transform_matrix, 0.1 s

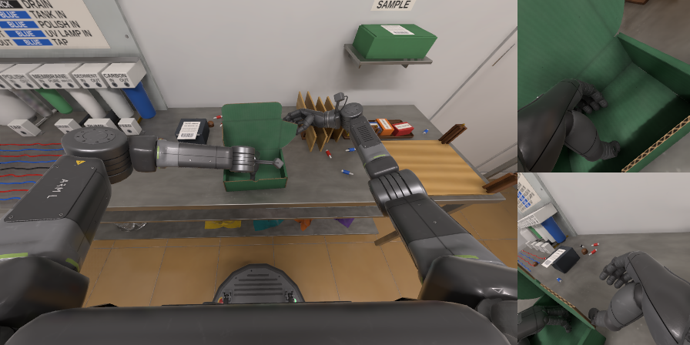R 627 -127 132, -29 83 -47, 94 33 1, 49, tips 15 15 124, 21 79 125, 4 79 125, -12 80 122, -27 82 109. L 502 8 17, 1 -1 -100, -99 13 -1, 59, tips 14 -8 124, 21 -79 125, 4 -84 125, -13 -85 122, -28 -87 109. Base. Head -1 51. Camera 84 -2 574, 59 -1 -80, -2 -100 0
right matrix: -0.163 0.943 -0.292 0.627 0.441 0.334 0.833 -0.127 0.883 0.007 -0.470 0.132; gripper: 0.049; thumb: 0.015 0.015 0.124; index: 0.021 0.079 0.125; middle: 0.004 0.079 0.125; ring: -0.012 0.080 0.122; little: -0.027 0.082 0.109
left matrix: -0.132 -0.991 0.008 0.502 -0.991 0.132 -0.010 0.008 0.009 -0.009 -1.000 0.017; gripper: 0.059; thumb: 0.014 -0.008 0.124; index: 0.021 -0.079 0.125; middle: 0.004 -0.084 0.125; ring: -0.013 -0.085 0.122; little: -0.028 -0.087 0.109
base: 0.000 0.000 0.000
head: -0.017 0.895

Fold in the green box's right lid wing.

right matrix: -0.158 0.945 -0.285 0.601 0.446 0.326 0.834 -0.125 0.881 0.005 -0.473 0.127; index: 0.021 0.080 0.125
left matrix: -0.131 -0.991 0.015 0.499 -0.991 0.131 -0.002 0.011 0.000 -0.015 -1.000 -0.002; gripper: 0.056; thumb: 0.015 -0.011 0.124; index: 0.021 -0.083 0.125; ring: -0.013 -0.084 0.122
